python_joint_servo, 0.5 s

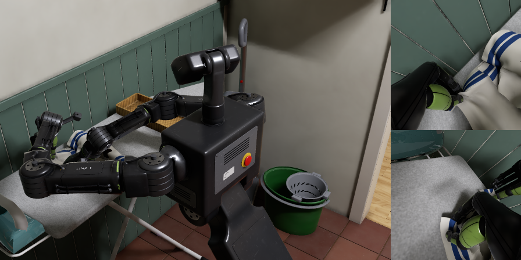R joints 79 -12 -89 80 45 -75 69, 438 228 894, 0 1 -100, 89 47 0, 15, tips 16 25 124, 21 49 125, 4 60 125, -13 52 122, -28 53 109. L joints 87 45 -89 89 65 -60 42, 605 208 930, 0 -1 -100, -99 16 0, 0, tips 14 -38 125, 21 -52 126, 4 -50 126, -13 -47 122, -27 -49 109. Torso joints 386. Base. Camera -701 904 1947, 55 -63 -55, -75 -66 0
right.servo_j([1.384, -0.215, -1.555, 1.392, 0.785, -1.311, 1.197])
right.gripper.move(0.015)
right.move_thumb(0.016, 0.025, 0.124)
right.move_index(0.021, 0.049, 0.125)
right.move_middle(0.004, 0.060, 0.125)
right.move_ring(-0.013, 0.052, 0.122)
right.move_little(-0.028, 0.053, 0.109)
left.servo_j([1.520, 0.781, -1.548, 1.555, 1.126, -1.042, 0.728])
left.gripper.move(0.000)
left.move_thumb(0.014, -0.038, 0.125)
left.move_index(0.021, -0.052, 0.126)
left.move_middle(0.004, -0.050, 0.126)
left.move_ring(-0.013, -0.047, 0.122)
left.move_little(-0.027, -0.049, 0.109)
torso.move(0.386)
base.move(0.000, 0.000, 0.000)

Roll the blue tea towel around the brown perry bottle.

right.servo_j([1.382, -0.208, -1.556, 1.400, 0.785, -1.314, 1.199])
right.gripper.move(0.000)
right.move_thumb(0.017, 0.044, 0.120)
right.move_index(0.021, 0.041, 0.122)
right.move_middle(0.004, 0.054, 0.123)
right.move_ring(-0.013, 0.048, 0.122)
right.move_little(-0.028, 0.050, 0.109)
left.servo_j([1.520, 0.781, -1.548, 1.554, 1.126, -1.041, 0.727])
left.move_thumb(0.016, -0.056, 0.119)
left.move_index(0.020, -0.042, 0.122)
left.move_middle(0.005, -0.045, 0.124)
left.move_ring(-0.013, -0.048, 0.122)
